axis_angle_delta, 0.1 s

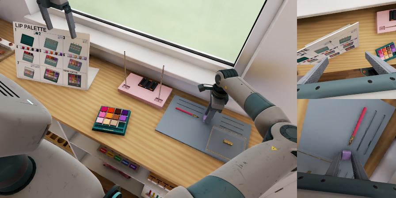R 704 -289 40, 0 0 -100, 97 25 0, 35. L 605 457 317, 0 0 -100, 0 -100 0, 128. Base. Camera 42 -243 813, 60 26 -76, 45 -89 6

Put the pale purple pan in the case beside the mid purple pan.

right position: 0.0 0.0 -0.6; rotation: 0.10 -0.84 -0.53 0.2
left position: 0.0 0.0 0.0; rotation: 0.86 0.51 -0.04 0.1
base: 0.0 0.0 0.0
